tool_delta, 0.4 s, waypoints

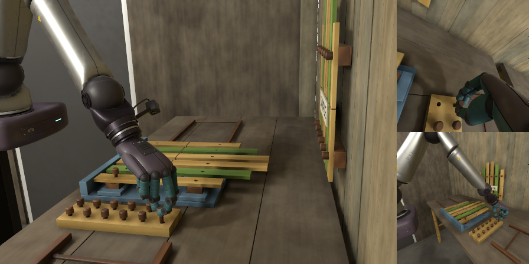R -90 310 632, -1 100 0, 78 0 -62, 8, tips 15 36 124, 24 58 126, 6 59 125, -10 40 59, -21 40 54. Base. Camera 362, -1 26 97, 100 5 0

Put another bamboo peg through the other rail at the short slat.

R501500461500500500492t501511496i499494498m500496498r500501497l500501498 B500500500
